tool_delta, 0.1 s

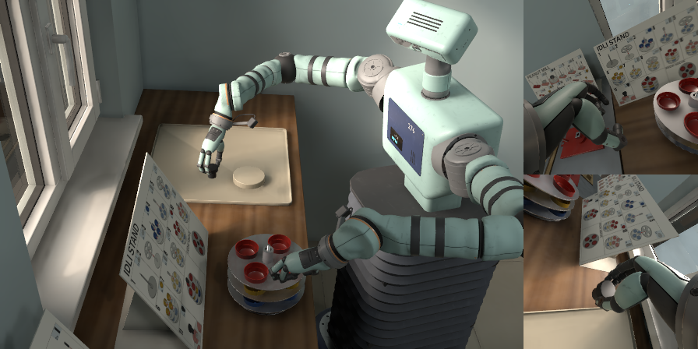R -93 926 1322, 0 100 0, -58 0 -82, 28, tips 13 18 104, 18 59 105, 4 59 106. L 101 837 826, -11 94 33, 96 2 27, 26, tips 13 -13 91, 13 -66 92, 6 -37 63. Base. Camera 1070, 3 58 81, 100 -5 0

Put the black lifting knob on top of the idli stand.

R546527488499500487485t500510498i499494499m500495498 L500500500500500500499t500500500i500500500m500500500 B500500500
